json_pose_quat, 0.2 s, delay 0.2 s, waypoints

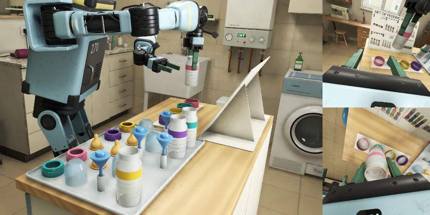R 525 -55 214, -1 0 -100, 25 -97 0, 56. L 437 117 162, 89 -42 -18, -43 -90 -1, 74. Base. Camera 509 -1300 416, -8 95 -31, 99 10 5
{"right": {"position": [0.525, -0.055, 0.214], "rotation": [0.001, 0.992, 0.126, -0.005], "gripper": 0.056}, "left": {"position": [0.437, 0.117, 0.162], "rotation": [0.139, 0.749, -0.171, 0.625], "gripper": 0.074}, "base": [0.000, 0.000, 0.000]}

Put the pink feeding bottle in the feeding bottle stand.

{"right": {"position": [0.534, 0.014, 0.159], "rotation": [0.005, 0.992, 0.127, -0.008], "gripper": 0.046}, "left": {"position": [0.437, 0.117, 0.161], "rotation": [0.142, 0.749, -0.168, 0.625]}}
